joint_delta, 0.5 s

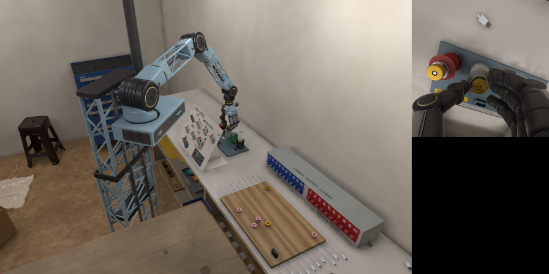R joints -84 73 -15 77 27 34 83, 268 737 107, -1 0 -100, 90 -44 0, 37, tips 0 -31 176, 30 24 177, 0 30 178, -30 25 177. Torso joints 797. Base. Camera 759 -1015 1156, -30 79 -53, 94 34 -2

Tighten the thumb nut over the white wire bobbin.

R575488620501293475044487t500508500i500500501m500494500r500499501 B500500500
